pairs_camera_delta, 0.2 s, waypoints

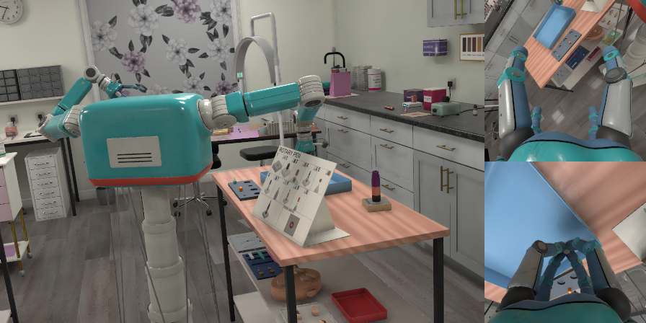R 264 32 2193, 9 97 23, -95 15 -29, 4, tips 0 -7 121, 10 0 122, 0 10 122, -7 0 121. L -480 -255 2322, 81 58 5, 0 8 -100, 126, tips 0 73 123, 73 0 123, 0 -73 123, -73 0 123. Base. Camera 658, -9 -97 -22

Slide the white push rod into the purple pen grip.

R: position x=+43 y=-8 z=-32 rotation rx=+0.0 ry=+0.0 rz=-0.1 grip=-4 thumb thumb_x=+0 thumb_y=+26 thumb_z=-22 index index_x=-38 index_y=+1 index_z=-39 middle middle_x=+1 middle_y=-39 middle_z=-40 ring ring_x=+34 ring_y=+1 ring_z=-33 | L: position x=+0 y=+0 z=+0 | base forward=+0 left=+0 turn_left=+0.0
